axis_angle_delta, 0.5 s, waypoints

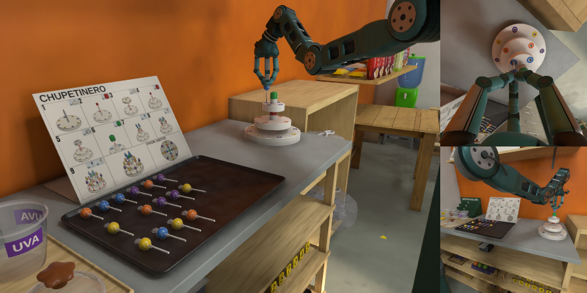R 674 -65 1040, -6 0 -100, -91 -41 5, 5, tips 0 -9 153, 11 6 153, -10 6 153. Base. Camera -361 792 1237, 80 -50 -33, -53 -85 -1

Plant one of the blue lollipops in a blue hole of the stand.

position: -0.1 0.0 -1.0; rotation: 0.83 0.53 -0.17 0.1; gripper: 0.0; thumb: 0.0 0.2 -0.1; index: -0.3 -0.1 -0.1; middle: 0.3 -0.1 -0.1
base: 0.0 0.0 0.0
